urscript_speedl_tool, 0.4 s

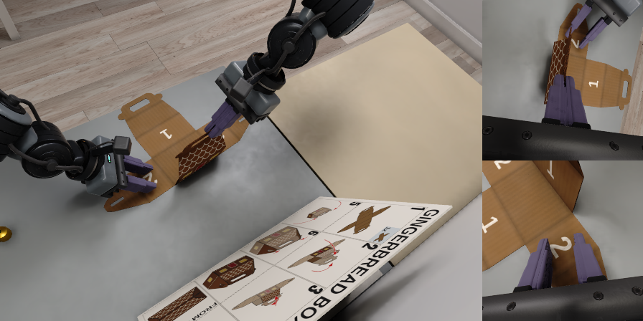R -102 661 326, 64 74 18, 28 -1 -96, 30. L 25 538 372, -49 84 -23, -66 -18 73, 1. Base. Camera 681, 12 86 50, 99 -13 0

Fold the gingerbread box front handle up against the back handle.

speedl(in_tool([0.000, 0.000, 0.000, 0.00, 0.00, 0.00]), a=5) # right
rq_move(172) # right
speedl(in_tool([0.001, -0.001, 0.000, -0.01, 0.00, 0.01]), a=5) # left
rq_move(206) # left
set_base([0.000, 0.000, 0.000])
